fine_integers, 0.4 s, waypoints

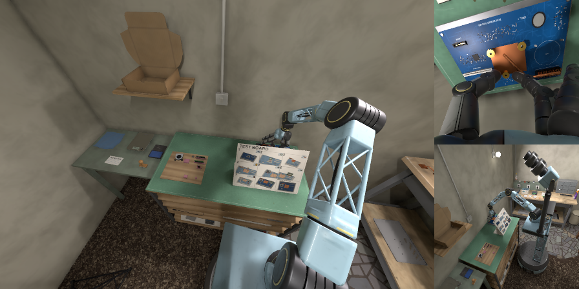R 866 -39 888, 0 0 -100, 16 99 0, 22, tips 0 -24 176, 30 119 162, 0 22 179, -30 117 164. Base. Head 15 48. Camera 16 224 1741, 65 17 -74, 26 -97 0
86606,-3903,88843,-2554,-31286,-46,2247,0,-2414,17630,3034,11948,16159,0,2163,17852,-3034,11693,16378,0,0,0,2602,8362

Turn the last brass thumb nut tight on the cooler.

86514,-3970,89218,9175,-30063,-124,2282,0,-2435,17635,3034,12466,15758,0,2116,17846,-3034,12494,15641,0,0,-1,2605,8362
